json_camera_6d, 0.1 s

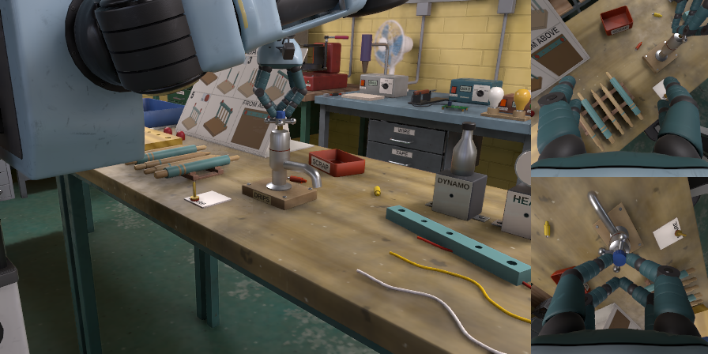R 26 -133 887, -1 95 30, -98 5 -17, 13, tips 19 -14 130, 19 15 131, -19 5 127, -19 -5 128. L -163 -252 999, 58 76 29, 9 30 -95, 112, tips 19 66 131, 19 -66 131, -19 -66 131, -19 66 131. Base. Camera 1174, 1 -95 -30
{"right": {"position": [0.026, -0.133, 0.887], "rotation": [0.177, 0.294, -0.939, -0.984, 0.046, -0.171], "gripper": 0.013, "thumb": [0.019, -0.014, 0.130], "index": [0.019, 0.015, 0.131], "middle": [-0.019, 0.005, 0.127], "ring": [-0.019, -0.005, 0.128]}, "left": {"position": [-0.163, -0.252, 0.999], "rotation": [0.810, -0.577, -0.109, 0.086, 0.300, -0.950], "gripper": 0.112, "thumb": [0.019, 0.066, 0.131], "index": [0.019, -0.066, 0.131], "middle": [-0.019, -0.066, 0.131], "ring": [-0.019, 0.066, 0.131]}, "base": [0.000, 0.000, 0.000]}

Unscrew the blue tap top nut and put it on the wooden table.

{"right": {"position": [0.014, -0.131, 0.882], "rotation": [0.757, 0.199, -0.622, -0.653, 0.221, -0.724], "gripper": 0.000, "thumb": [0.019, 0.002, 0.123], "index": [0.019, -0.009, 0.118], "middle": [-0.019, -0.009, 0.120], "ring": [-0.019, 0.010, 0.120]}, "left": {"position": [-0.163, -0.252, 0.998], "rotation": [0.810, -0.577, -0.109, 0.086, 0.300, -0.950], "gripper": 0.112, "thumb": [0.019, 0.066, 0.131], "index": [0.019, -0.066, 0.131], "middle": [-0.019, -0.066, 0.131], "ring": [-0.019, 0.066, 0.131]}, "base": [0.000, 0.000, 0.000]}
